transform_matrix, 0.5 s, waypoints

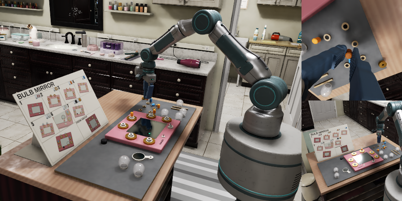R 672 77 81, 1 0 -100, 93 -37 1, 13. Base. Camera -321 1061 609, 65 -67 -37, -70 -71 6
matrix: 0.368 0.930 0.012 0.672 0.930 -0.368 -0.003 0.077 0.002 0.012 -1.000 0.081; gripper: 0.013
base: 0.000 0.000 0.000

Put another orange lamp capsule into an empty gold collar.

matrix: 0.445 0.895 0.022 0.605 0.895 -0.445 -0.008 0.219 0.002 0.023 -1.000 0.123; gripper: 0.008
base: 0.000 0.000 -0.001
